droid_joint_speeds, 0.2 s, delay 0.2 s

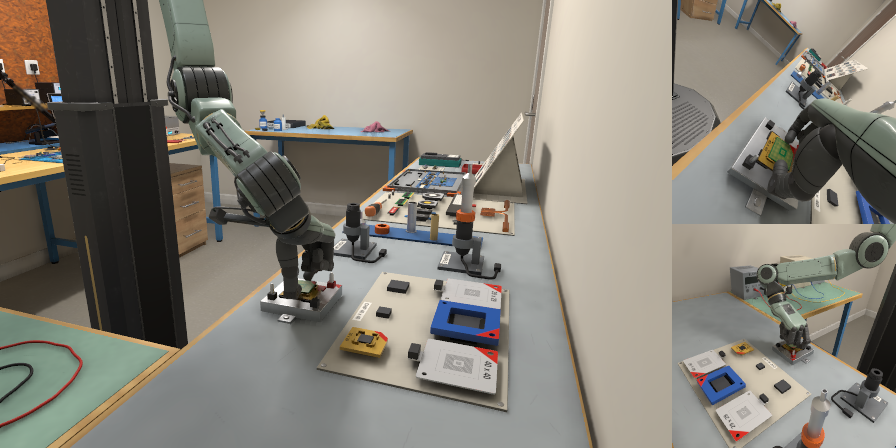R joints 38 22 56 33 -105 -131, 465 -178 26, 3 8 -100, -5 100 8, 20, tips 23 29 129, 23 82 131, 8 54 76, -14 51 67. Torso joints 803. Base. Camera 798 -861 381, -35 89 -30, 93 37 0

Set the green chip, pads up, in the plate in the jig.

[-0.09, 0.04, -0.04, -0.15, 0.02, 0.14, 0.96, 0.000, 0.000, 0.000, 0.000, 0.000, 0.000, 0.000, 0.000, 0.000, 0.000, 0.000, 0.000, 0.000, 0.000, 0.000, 0.00]
